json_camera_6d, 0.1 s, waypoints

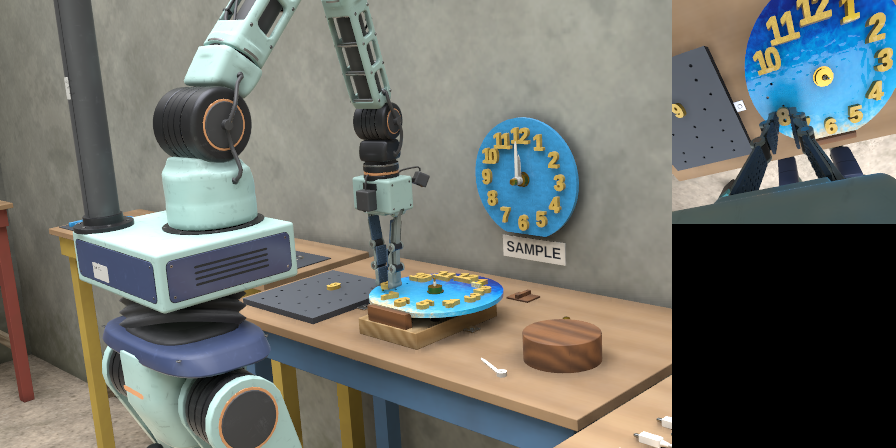R 95 93 1633, 8 97 21, 66 11 -75, 19. Base. Camera 535, -8 -97 -21
{"arm": {"position": [0.095, 0.093, 1.633], "rotation": [0.750, -0.197, 0.631, 0.657, 0.112, -0.746], "gripper": 0.019}, "base": [0.000, 0.000, 0.000]}

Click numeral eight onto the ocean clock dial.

{"arm": {"position": [0.096, 0.098, 1.634], "rotation": [0.747, -0.196, 0.635, 0.660, 0.109, -0.743], "gripper": 0.001}, "base": [0.000, 0.000, 0.000]}
